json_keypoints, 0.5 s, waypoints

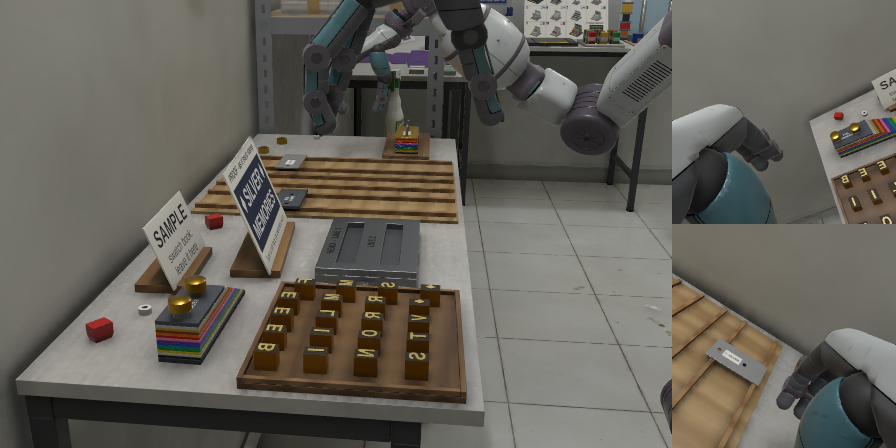R 731 -447 118, 1 3 -100, 100 3 1, 52, tips 21 22 153, 30 94 155, 6 95 154. L 580 468 291, 0 0 -100, -98 -20 0, 119, tips 22 14 152, 30 -130 154, 6 -130 154. Base. Camera 545 1114 415, 14 -93 -34, -99 -15 0
{"right": {"points": [729.2, -451.6, 237.8, 695.0, -448.7, 117.4, 766.6, -446.3, 118.4], "thumb": [21.4, 22.1, 153.5], "index": [29.6, 93.7, 154.7], "middle": [5.5, 94.6, 154.5]}, "left": {"points": [580.7, 468.6, 411.2, 512.0, 454.7, 291.5, 648.3, 482.2, 290.8], "thumb": [21.6, 13.5, 151.9], "index": [29.9, -129.7, 153.6], "middle": [5.8, -130.2, 154.5]}, "base": [0.0, 0.0, 0.000]}

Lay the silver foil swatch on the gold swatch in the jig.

{"right": {"points": [852.7, -363.3, 177.6, 820.3, -362.8, 56.7, 891.9, -361.3, 58.7], "thumb": [21.3, 22.0, 153.7], "index": [29.6, 94.2, 155.1], "middle": [6.2, 94.8, 154.5]}, "left": {"points": [580.1, 468.7, 411.3, 511.8, 454.4, 291.5, 648.0, 482.0, 291.2]}, "base": [0.1, -0.1, 0.000]}
